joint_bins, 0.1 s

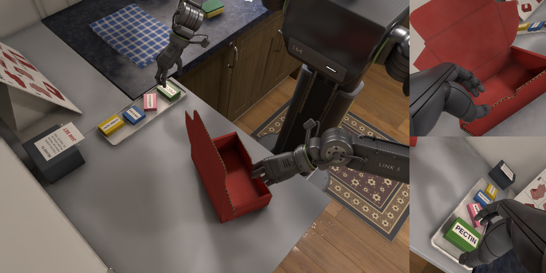R joints 65 96 -80 137 50 -53 55, 397 -336 65, 0 0 -100, 100 0 0, 60, tips 13 3 105, 20 76 106, 5 76 105, -8 34 56, -18 33 50. L joints 78 61 -88 126 56 -42 53, 474 103 96, 3 -31 -95, -87 45 -17, 21, tips 13 -22 104, 20 -56 105, 5 -57 105, -9 -34 55, -18 -33 50. Torso joints 748. Base. Camera 886 275 841, -42 -39 -82, -70 71 2

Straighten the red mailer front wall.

128 128 128 128 128 128 128 191 128 128 128 128 128 128 128 128 128 128 128 128 128 128 128 122 128 126 127 119 131 130 69 128 128 128 128 128 128 128 128 128 128 128 128 128 128 128 128 128 128 128
